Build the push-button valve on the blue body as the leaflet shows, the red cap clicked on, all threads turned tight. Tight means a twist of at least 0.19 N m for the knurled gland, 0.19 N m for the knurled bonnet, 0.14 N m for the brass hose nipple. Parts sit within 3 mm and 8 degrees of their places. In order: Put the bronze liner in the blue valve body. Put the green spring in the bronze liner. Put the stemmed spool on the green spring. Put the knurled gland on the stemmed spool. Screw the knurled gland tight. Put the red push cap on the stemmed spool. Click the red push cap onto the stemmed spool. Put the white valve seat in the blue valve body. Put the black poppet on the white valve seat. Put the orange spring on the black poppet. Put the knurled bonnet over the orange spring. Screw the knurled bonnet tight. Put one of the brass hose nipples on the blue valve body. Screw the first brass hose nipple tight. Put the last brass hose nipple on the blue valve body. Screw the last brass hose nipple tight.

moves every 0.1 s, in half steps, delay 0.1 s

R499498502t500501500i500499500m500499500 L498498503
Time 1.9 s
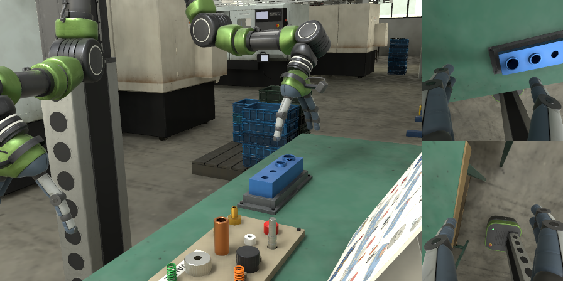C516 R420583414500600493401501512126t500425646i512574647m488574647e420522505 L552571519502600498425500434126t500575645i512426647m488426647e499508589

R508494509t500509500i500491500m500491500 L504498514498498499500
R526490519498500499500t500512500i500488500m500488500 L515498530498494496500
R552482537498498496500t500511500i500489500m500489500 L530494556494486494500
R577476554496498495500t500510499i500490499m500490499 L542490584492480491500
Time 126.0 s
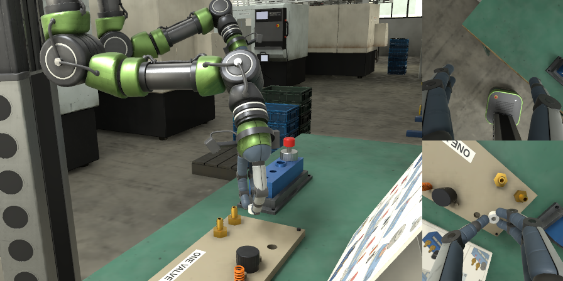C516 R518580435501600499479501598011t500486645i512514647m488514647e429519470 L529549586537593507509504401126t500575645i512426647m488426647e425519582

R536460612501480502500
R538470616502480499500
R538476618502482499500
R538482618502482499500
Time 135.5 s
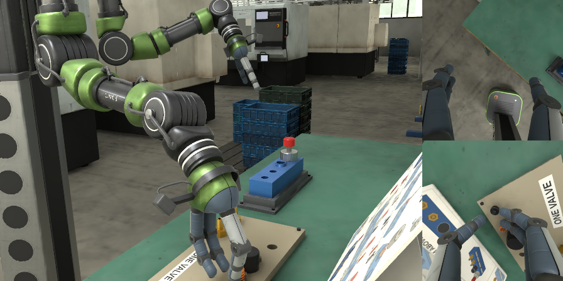C516 R502589385510599490444514582024t500479646i512520647m488520647e428519466 L529549586537593507509504401126t500575645i512426647m488426647e426519582

R502518495521500518500
R500516500515500512500
R500516500
R498520501503500503500
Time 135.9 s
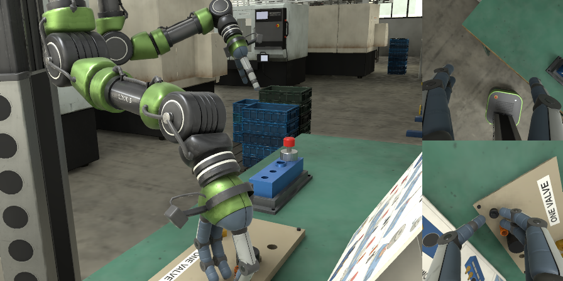C516 R503592384501600500443501582024t500479646i512520647m488520647e434518460 L529549586537593507509504401126t500575645i512426647m488426647e425519582

R498518501
R498514501
R498508501
R498506501
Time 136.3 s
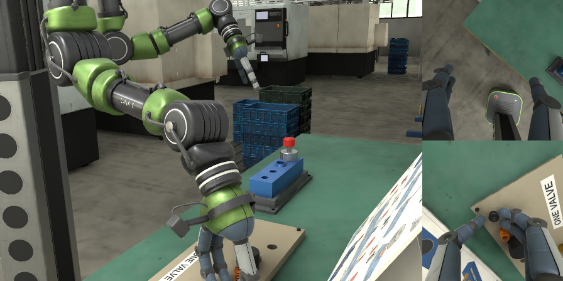C516 R503595384500600500443500583024t500479646i512520647m488520647e435518459 L529549586537593507509504401126t500575645i512426647m488426647e425519582

hold
hold
hold
Rt500505500i500495500m500495500
hold
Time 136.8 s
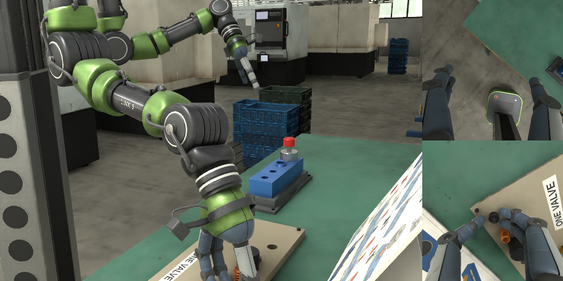C516 R503595384500600500444500583023t500479646i512519647m488519647e435518459 L529549586537593507509504401126t500575645i512426647m488426647e425519582

Rt500506500i500495500m500495500
Rt500506500i500495500m500495500
Rt500505500i500495500m500495500
Rt500501500i500499500m500494500
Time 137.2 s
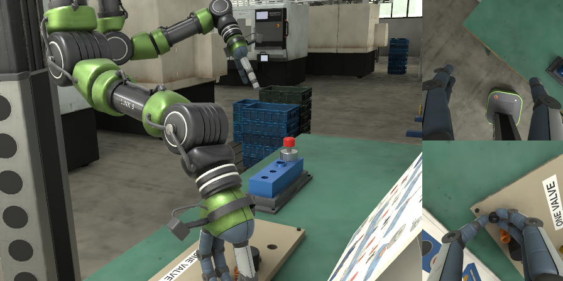C516 R503595384500600500444500583012t500485646i512514647m488514647e435518459 L529549586537593507509504401126t500575645i512426647m488426647e425519582

Rt500504499i500497499m500498499
Rt500506497i500495498m500497498
R498494501t500507497
R498482501t500508497i500494498m500495498
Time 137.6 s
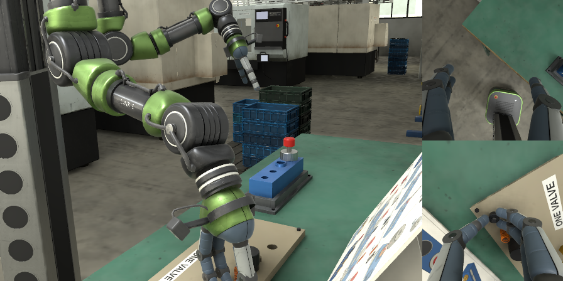C516 R503595384500600500444500583010t500486645i512514647m488514647e435518459 L529549586537593507509504401126t500575645i512426647m488426647e425519582

R500462506
R503446514
R510434535
R517428562
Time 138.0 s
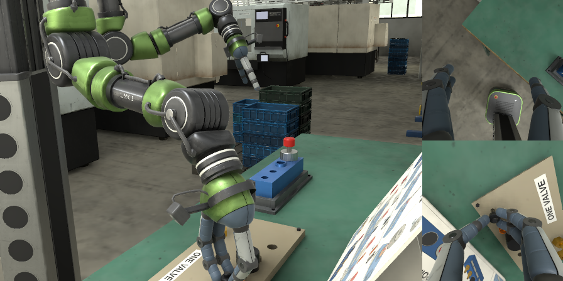C516 R503588386500600500443500582010t500487645i512514647m488513647e433518462 L529549586537593507509504401126t500575645i512426647m488426647e425519582

R525430586
R531440603
R534452613
R536464619
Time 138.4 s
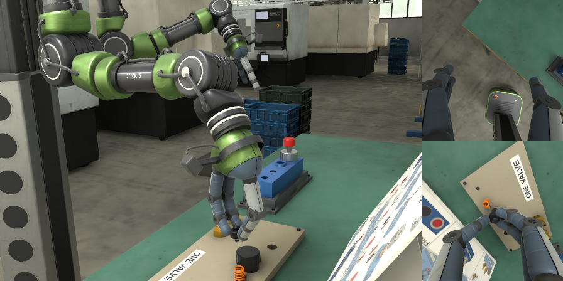C516 R509577403500600500444500583010t500487645i512514647m488513647e428519468 L529549586537593507509504401126t500575645i512426647m488426647e425519582

R536472619
R536476619
R537480620
R537484620
